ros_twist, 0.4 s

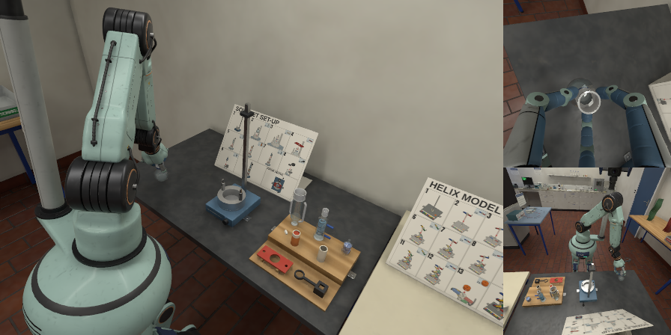R 318 361 831, 37 39 -84, 73 -69 0, 30, tips 0 -23 146, 20 12 146, -20 11 146. Base. Camera -209 -571 1551, 63 52 -58, 67 -74 5

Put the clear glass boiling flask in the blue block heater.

twist: {linear: {x: 0.002, y: -0.013, z: 0.007}, angular: {x: 0.00, y: 0.00, z: -0.02}}
gripper: {position: 0.015}
thumb: {thumb_x: 0.000, thumb_y: 0.000, thumb_z: 0.000}
index: {index_x: 0.000, index_y: 0.000, index_z: 0.000}
middle: {middle_x: 0.000, middle_y: 0.000, middle_z: 0.000}
cmd_vel: {linear: {x: 0.000, y: 0.000}, angular: {z: 0.000}}
